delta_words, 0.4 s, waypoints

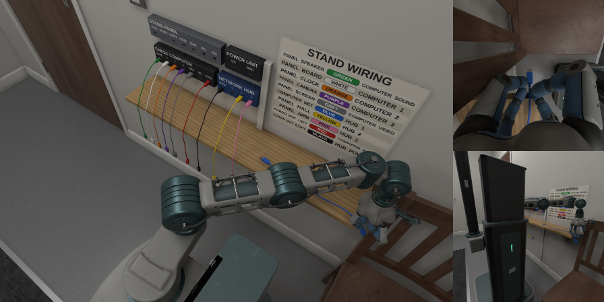R 450 918 400, 7 100 -5, -99 6 -14, 12, tips 0 -14 158, 21 0 125, 0 17 157, -18 0 158. Base. Camera 1693, 0 80 61, 100 0 0

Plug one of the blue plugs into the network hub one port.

R right 3 down 12 near 6 tipaway 7 cw 1 tipleft 9 open 1t500500500i500500500m500500500r501500500 B500500500
